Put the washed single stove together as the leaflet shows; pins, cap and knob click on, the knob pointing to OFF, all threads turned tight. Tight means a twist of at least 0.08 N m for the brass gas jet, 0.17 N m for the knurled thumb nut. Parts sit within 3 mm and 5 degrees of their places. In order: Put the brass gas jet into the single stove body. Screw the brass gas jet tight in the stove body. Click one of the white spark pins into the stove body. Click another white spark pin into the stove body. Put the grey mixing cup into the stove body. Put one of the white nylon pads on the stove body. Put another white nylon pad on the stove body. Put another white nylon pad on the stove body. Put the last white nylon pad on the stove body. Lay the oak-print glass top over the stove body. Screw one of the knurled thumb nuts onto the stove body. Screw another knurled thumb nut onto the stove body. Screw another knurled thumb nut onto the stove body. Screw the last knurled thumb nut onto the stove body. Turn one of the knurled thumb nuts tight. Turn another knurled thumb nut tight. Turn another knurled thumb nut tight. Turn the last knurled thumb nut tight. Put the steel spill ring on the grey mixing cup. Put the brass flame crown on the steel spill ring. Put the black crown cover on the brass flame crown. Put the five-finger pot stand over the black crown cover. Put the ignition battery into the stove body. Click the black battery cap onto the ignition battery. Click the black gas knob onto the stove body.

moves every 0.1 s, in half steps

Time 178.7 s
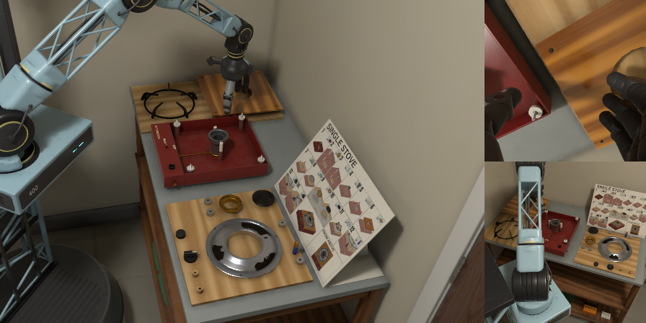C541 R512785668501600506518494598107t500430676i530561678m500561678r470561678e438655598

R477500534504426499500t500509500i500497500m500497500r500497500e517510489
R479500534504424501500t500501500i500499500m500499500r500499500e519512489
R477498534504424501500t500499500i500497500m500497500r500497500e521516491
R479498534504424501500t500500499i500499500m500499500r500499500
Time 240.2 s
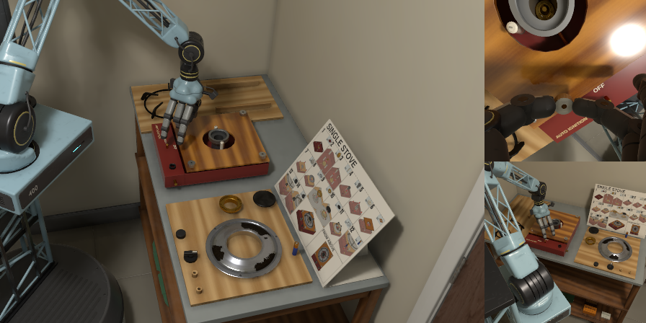C541 R472784622496599490459489409019t500476657i530595676m500519660r470595676e387641619

R443504588500518502500e475490498
R458508569500514500500e492488489
R471512549502510500500
R484510525
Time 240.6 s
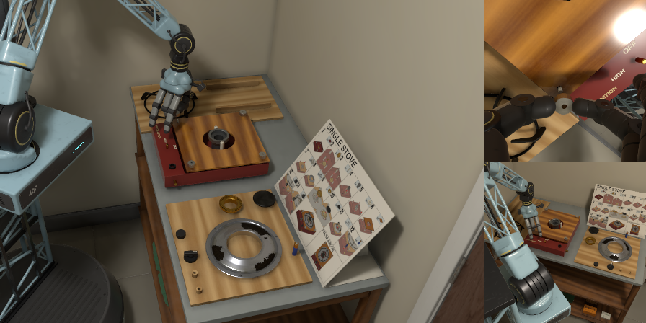C541 R463786636495599490450489414019t500476657i530595676m500519660r470595676e383640620

R495502507
hold
hold
R507516495
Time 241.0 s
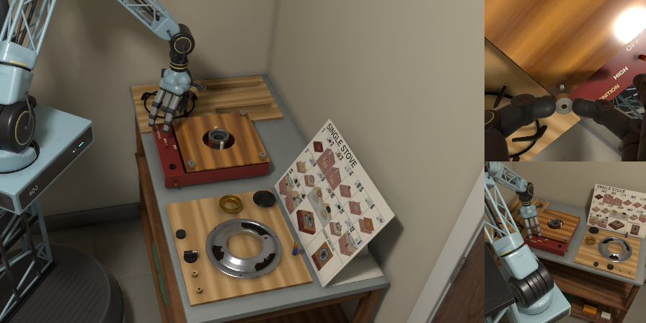C541 R463787636495599491450489414019t500476657i530595676m500519660r470595676e383640620

R513532492500502502500
R511532494
R504520497
R498510498
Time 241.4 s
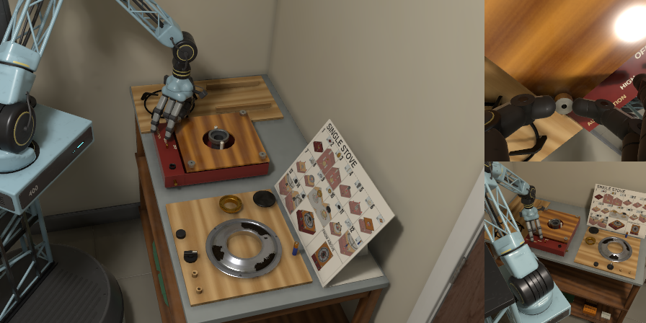C541 R465792635494599491450489414019t500476658i530595676m500518660r470595676e387644622

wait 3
Rt500506498m500491497r500499500
Rt500502499m500497499r500499500
Rt500499500m500501500r500501500
Rr500501500
Rt500499500
Rt500499500m500501500
Rt500497500m500503500
Rt500495500m500505500
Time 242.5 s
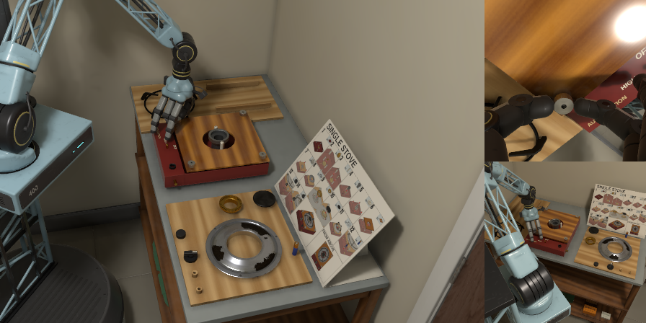C541 R465793635494599491450489414024t500474657i530595676m500521660r470596676e387644622

R500500500t500495500
Rt500498500i500510495r500509495
R500496500t500501500i500517491r500519489
R500480500i500517490r500520488
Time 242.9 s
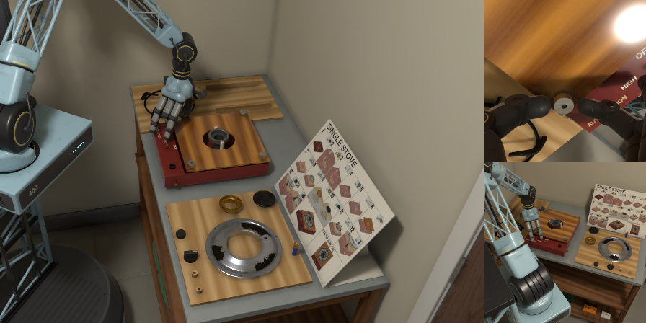C541 R465793635494599491450489414031t500471657i530604672m500525660r470604671e387644622

R500462500i500515489r500517489
R500456500i500512491r500512491
R500460498i500511492r500508494
R500476498r500505496
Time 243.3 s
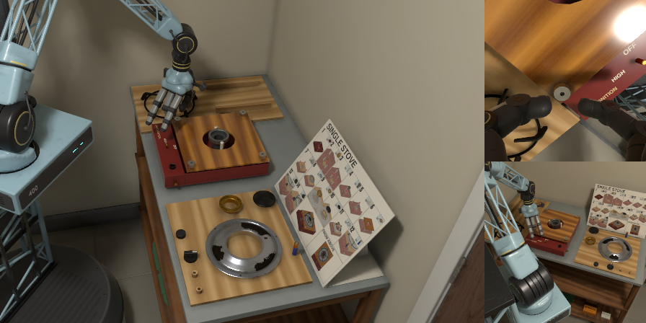C541 R465784635494599491450489414030t500472657i530622660m500525660r470622659e384639619

hold
Ri500502498
hold
Rt500500501m500501500
Rt500493508m500508507
R500500500t500475519m500528518
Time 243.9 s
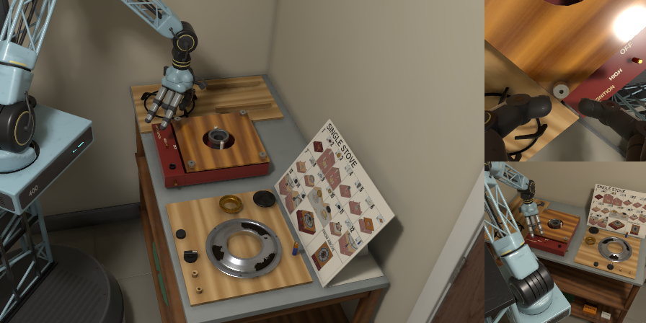C541 R465783635494599491450489414033t500470659i530623659m500527662r470624658e384639618

Rt500451520m500550519
Rt500447511m500554509
Rt500461501
Rt500478496m500518497
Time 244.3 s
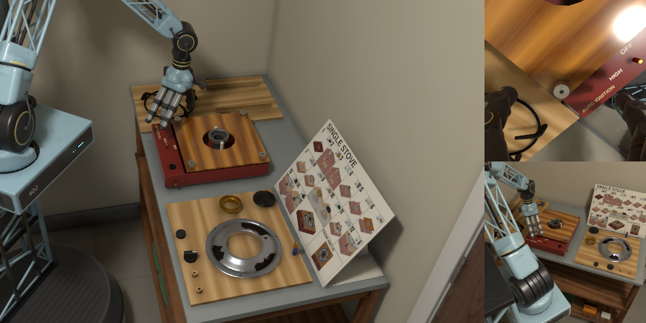C541 R465783635494599491450489414144t500417679i530623659m500585679r470624658e384639618

Rt500490497
hold
R502498500500496500500t500500499i500502498m500498500
R506492501500482500500t500505500m500494500
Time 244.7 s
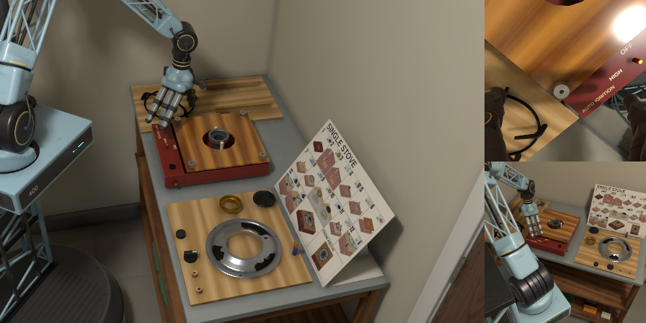C541 R465783635494599491451489414152t500408676i530623659m500590678r470624658e384639618

R513488504500466500500t500508500m500491500
R517490505502454500500t500510500m500490500
R521494505502448498500t500510500m500490500
R521494507502444498500t500509500m500490500
